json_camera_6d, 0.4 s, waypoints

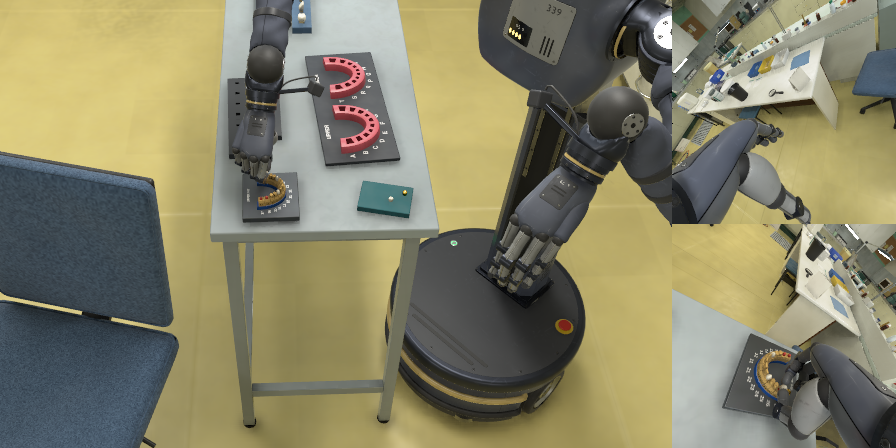R -143 -96 1594, -3 66 75, -18 74 -65, 0, tips 17 35 106, 19 56 108, 6 43 71, -10 41 63, -21 39 57. L 260 37 1103, -3 66 75, 73 -50 47, 96, tips 15 12 123, 21 -106 124, 4 -106 125, -13 -107 122, -28 -104 102. Base. Camera 1178, 3 -66 -75
{"right": {"position": [-0.143, -0.096, 1.594], "rotation": [0.984, 0.151, -0.095, -0.176, 0.739, -0.650], "gripper": 0.000, "thumb": [0.017, 0.035, 0.106], "index": [0.019, 0.056, 0.108], "middle": [0.006, 0.043, 0.071], "ring": [-0.010, 0.041, 0.063], "little": [-0.021, 0.039, 0.057]}, "left": {"position": [0.260, 0.037, 1.103], "rotation": [-0.687, -0.560, 0.463, 0.726, -0.502, 0.470], "gripper": 0.096, "thumb": [0.015, 0.012, 0.123], "index": [0.021, -0.106, 0.124], "middle": [0.004, -0.106, 0.125], "ring": [-0.013, -0.107, 0.122], "little": [-0.028, -0.104, 0.102]}, "base": [0.000, 0.000, 0.000]}

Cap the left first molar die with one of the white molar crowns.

{"right": {"position": [-0.143, -0.093, 1.599], "rotation": [0.984, 0.151, -0.095, -0.176, 0.739, -0.650], "gripper": 0.000, "thumb": [0.018, 0.036, 0.106], "index": [0.019, 0.055, 0.107], "middle": [0.006, 0.043, 0.071], "ring": [-0.010, 0.041, 0.063], "little": [-0.021, 0.039, 0.057]}, "left": {"position": [0.260, 0.037, 1.103], "rotation": [-0.687, -0.560, 0.463, 0.726, -0.502, 0.470], "gripper": 0.096, "thumb": [0.015, 0.012, 0.123], "index": [0.021, -0.106, 0.124], "middle": [0.004, -0.106, 0.125], "ring": [-0.013, -0.107, 0.122], "little": [-0.028, -0.104, 0.102]}, "base": [0.000, 0.000, 0.000]}
